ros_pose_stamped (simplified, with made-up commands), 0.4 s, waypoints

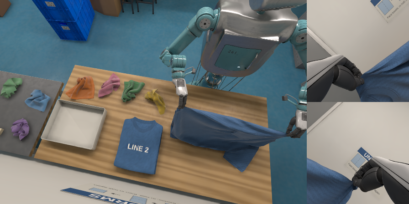R 508 -285 1198, 59 13 -80, 78 17 60, 0, tips 14 46 122, 21 51 124, 4 52 123. L 509 309 1096, 42 0 -91, -91 0 -42, 0, tips 17 -42 123, 21 -57 126, 5 -55 125. Base. Camera 816 -358 1982, -36 -8 -93, -20 98 -1
right_pose: {position: {x: 0.5078, y: -0.2851, z: 1.1985}, orientation: {x: 0.597, y: 0.737, z: 0.246, w: 0.198}}
right_gripper: {position: 0.0000}
right_thumb: {thumb_x: 0.0136, thumb_y: 0.0458, thumb_z: 0.1222}
right_index: {index_x: 0.0211, index_y: 0.0513, index_z: 0.1244}
right_middle: {middle_x: 0.0045, middle_y: 0.0516, middle_z: 0.1233}
left_pose: {position: {x: 0.5087, y: 0.3086, z: 1.0963}, orientation: {x: -0.692, y: 0.689, z: -0.153, w: 0.154}}
left_gripper: {position: 0.0000}
left_thumb: {thumb_x: 0.0168, thumb_y: -0.0417, thumb_z: 0.1233}
left_index: {index_x: 0.0206, index_y: -0.0573, index_z: 0.1258}
left_middle: {middle_x: 0.0053, middle_y: -0.0551, middle_z: 0.1250}
base: {forward: 0.0000, left: 0.0000, turn_left: 0.000}

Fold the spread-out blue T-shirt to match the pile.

right_pose: {position: {x: 0.4674, y: -0.2853, z: 1.1592}, orientation: {x: 0.591, y: 0.748, z: 0.236, w: 0.187}}
right_gripper: {position: 0.0004}
right_thumb: {thumb_x: 0.0203, thumb_y: 0.0786, thumb_z: 0.1015}
right_index: {index_x: 0.0189, index_y: 0.0288, index_z: 0.1118}
right_middle: {middle_x: 0.0044, middle_y: 0.0418, middle_z: 0.1183}
left_pose: {position: {x: 0.4689, y: 0.3085, z: 1.0572}, orientation: {x: -0.695, y: 0.693, z: -0.134, w: 0.135}}
left_thumb: {thumb_x: 0.0212, thumb_y: -0.0781, thumb_z: 0.1019}
left_index: {index_x: 0.0194, index_y: -0.0294, index_z: 0.1113}
left_middle: {middle_x: 0.0047, middle_y: -0.0421, middle_z: 0.1178}
base: {forward: 0.0000, left: -0.0002, turn_left: 0.000}
